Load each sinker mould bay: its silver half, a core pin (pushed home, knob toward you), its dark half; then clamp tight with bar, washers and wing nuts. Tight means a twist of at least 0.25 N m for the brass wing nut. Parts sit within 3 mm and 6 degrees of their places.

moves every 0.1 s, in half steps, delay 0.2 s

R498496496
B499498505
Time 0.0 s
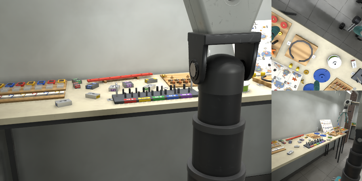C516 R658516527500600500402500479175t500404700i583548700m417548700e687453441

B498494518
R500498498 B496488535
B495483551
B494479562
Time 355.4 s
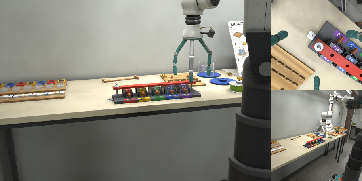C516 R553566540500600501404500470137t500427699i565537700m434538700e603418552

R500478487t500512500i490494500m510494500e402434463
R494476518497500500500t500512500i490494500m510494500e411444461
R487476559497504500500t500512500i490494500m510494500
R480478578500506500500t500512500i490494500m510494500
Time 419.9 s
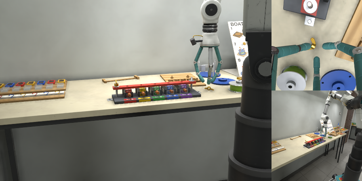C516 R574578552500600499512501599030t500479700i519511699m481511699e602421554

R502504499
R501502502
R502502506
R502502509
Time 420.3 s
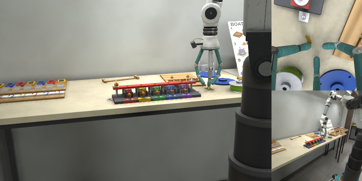C516 R574580554500600499513501599030t500479699i519511699m481511699e603422554

R505504512t500501500
R503504513
R505506515
R503506510
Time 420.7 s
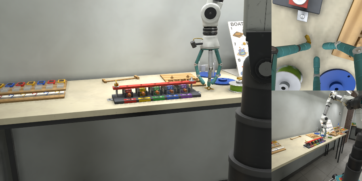C516 R574580555500600499513501599029t500480699i519511699m481511699e605423554

R502504509t500497501
R502502509
R502498509
R502490506t500498500
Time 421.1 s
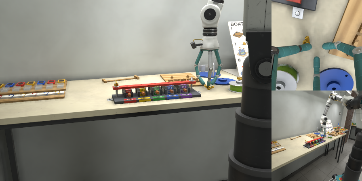C516 R575581558500600500513500599030t500479699i519511699m481511699e606424554

R500480500t500500499
R492468481t500501500
R480460462t500501500
R473464447
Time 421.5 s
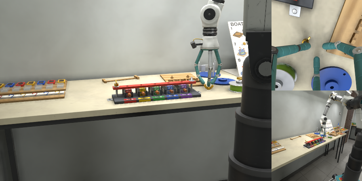C516 R575579559500600500513500599031t500478699i519511699m481511699e607422554

R469474439
R477486451500502500500
hold
hold
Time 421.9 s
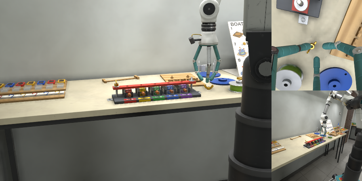C516 R571574551500600500513500599030t500479700i519511699m481511699e599417552

hold
hold
hold
R514514501500514500500
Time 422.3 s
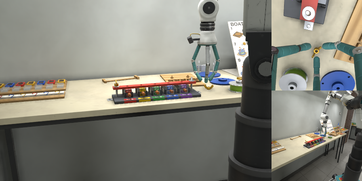C516 R570574550500600500513500599030t500479700i519511699m481511699e598416552

R526532506500526500500e500530513
R529548507500526500500e494544521
R522554505500520500500e488550523
R511540501e497542518
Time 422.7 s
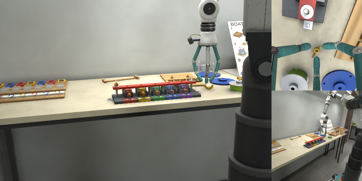C516 R572577550500600499521501598030t500479700i519511699m481511699e597419554

Re502530511
R502508496e508516506
Re511512504
hold
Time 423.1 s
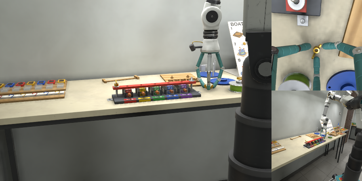C516 R574583551500600499527501596030t500479700i519511699m481511699e595423556

hold
Rt500503500i498499500m502499500
Rt500505500i496498500m504498500
Rt500505500i496498500
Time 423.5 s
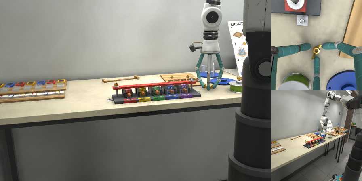C516 R574583551500600499527501596029t500479699i518510699m482510699e595423556

Rt500505500i496498500m504498500
Rt500505500i496498500m504498500
Rt500505500i496498500m504498500
Rt500501500i496497500m504498500
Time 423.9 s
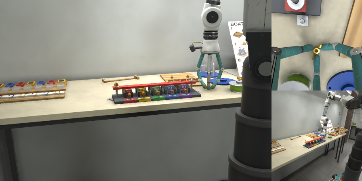C516 R574583551500600499527501596017t500486700i513508699m487508699e595423556

Ri496497500m499500500
Ri499499500m499500500
Rt500507498i495497498m505496498
Rt500509497i493496497m509494497
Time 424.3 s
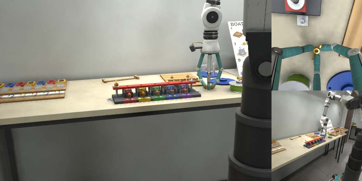C516 R574583551500600499527501596015t500486700i511507700m487508700e595423556

Rt500507498i495496498m507496498
Rm506496498
Ri495496498m506495498
hold
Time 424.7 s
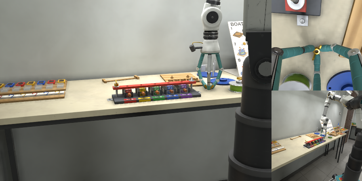C516 R574583551500600499527501596012t500488699i510507700m489508700e595423556

hold
R500494494i495495497m506494497
R500488494
R500480494i494495497m507494497
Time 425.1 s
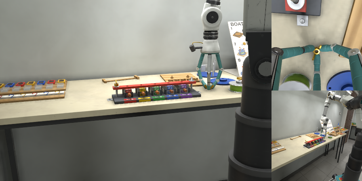C516 R574583551500600499527501596012t500488699i510507700m489507700e595423556

R499472496
R495456494t500507498
R488436489503498500500
R466414476503494500500
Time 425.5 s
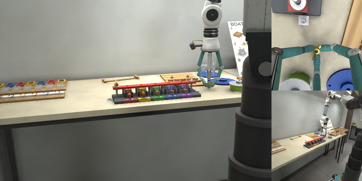C516 R574580551500600499527501596012t500488700i510506699m489507699e597420554

R442402460500488500500
R415412444500484500500m507494497
R400436436500482500500m507493497
R407470440500482500500t500508497
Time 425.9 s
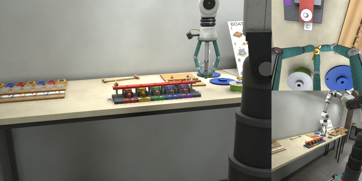C516 R567566547500600500522500597012t500488700i510506699m489507699e596409548

R424496452500486500500i493495497e427506504
R454508468e451514508
Re477514507
hold
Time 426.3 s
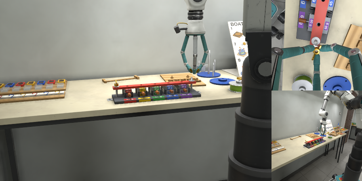C516 R554563539500600500514500599012t500488699i510506699m489507699e583406547

R498500494
hold
Ri494494498
hold
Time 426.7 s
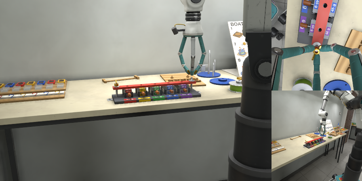C516 R553564539500600500514500599012t500488699i510506699m489507699e581407547

R499502496
R499506496
R499510496
hold
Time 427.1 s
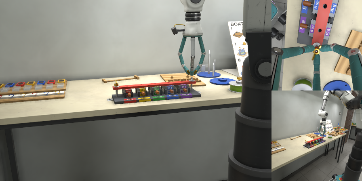C516 R553564539500600500514500599012t500488699i510506699m489507699e581407548

R500508497
R500506497
R502506496
R502506496
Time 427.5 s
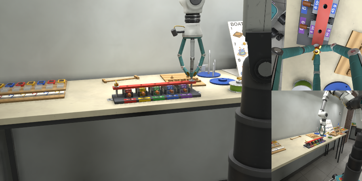C516 R552566539500600500514500599012t500488699i510506699m489507699e579408548

hold
hold
hold
R499504496
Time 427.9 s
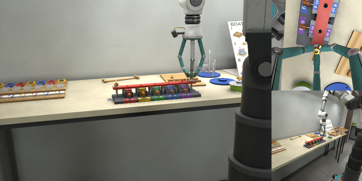C516 R553567539500600500514500599012t500488699i510506699m489507699e578409548

R499506496
R499508496
R499508496
hold
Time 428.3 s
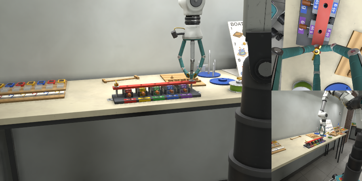C516 R552568539500600500514500599012t500488699i510506699m488507699e577410549

R502502496500508500500i495494498m508492497
R500500497500546500500e504506505
R502498496500592500500e498504501
R500500497500628500500e503506503
